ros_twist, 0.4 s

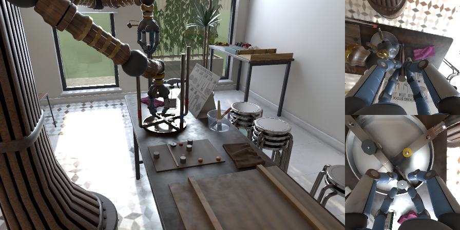R 607 216 67, 0 0 -100, -47 88 0, 48, tips 0 -34 179, 33 0 179, 0 34 178, -34 0 178. L 571 314 424, 0 0 -100, -82 57 0, 14, tips 0 16 179, 17 0 179, 0 -17 180, -17 0 179. Base. Camera 301 -1199 685, 24 88 -40, 96 -26 1

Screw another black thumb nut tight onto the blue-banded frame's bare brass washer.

right_twist: {linear: {x: 0.002, y: 0.001, z: -0.002}, angular: {x: -0.01, y: 0.01, z: 1.86}}
right_gripper: {position: 0.048}
right_thumb: {thumb_x: 0.000, thumb_y: 0.000, thumb_z: 0.000}
right_index: {index_x: 0.000, index_y: 0.000, index_z: 0.000}
right_middle: {middle_x: 0.000, middle_y: 0.000, middle_z: 0.000}
right_ring: {ring_x: 0.000, ring_y: 0.000, ring_z: 0.000}
left_twist: {linear: {x: 0.000, y: 0.000, z: 0.000}, angular: {x: 0.00, y: 0.00, z: 0.00}}
left_gripper: {position: 0.000}
left_thumb: {thumb_x: 0.000, thumb_y: 0.000, thumb_z: 0.000}
left_index: {index_x: 0.000, index_y: 0.000, index_z: 0.000}
left_middle: {middle_x: 0.000, middle_y: 0.000, middle_z: 0.000}
left_ring: {ring_x: 0.000, ring_y: 0.000, ring_z: 0.000}
cmd_vel: {linear: {x: 0.000, y: 0.000}, angular: {z: 0.000}}
